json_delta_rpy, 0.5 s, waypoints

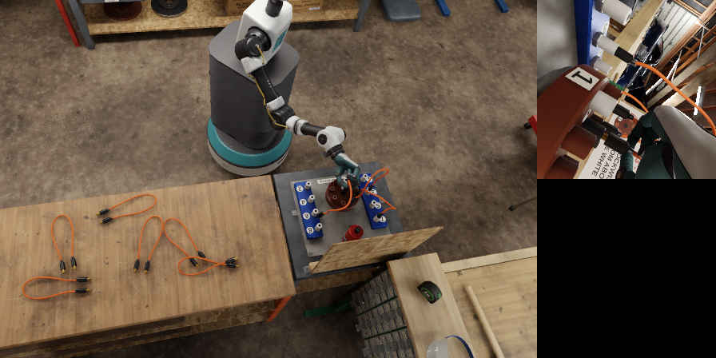R 741 -483 1015, 42 -89 -17, 91 42 0, 0, tips 18 40 104, 19 55 105, 7 45 68, -10 41 59, -21 40 53. Base. Camera 738 -1282 2387, -18 42 -89, 83 55 10

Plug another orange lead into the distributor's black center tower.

{"arm": {"position": {"x": 2.2, "y": -0.6, "z": -16.6}, "rotation": {"roll": 0.9, "pitch": 1.3, "yaw": 0.0}, "thumb": {"thumb_x": 4.6, "thumb_y": 29.4, "thumb_z": -23.3}, "index": {"index_x": 7.4, "index_y": -29.9, "index_z": -23.8}, "middle": {"middle_x": 0.0, "middle_y": 0.3, "middle_z": -4.5}, "ring": {"ring_x": 0.0, "ring_y": 1.4, "ring_z": -2.8}, "little": {"little_x": 0.1, "little_y": 0.9, "little_z": -1.6}}, "base": {"forward": 0.2, "left": -0.1, "turn_left": 0.0}}
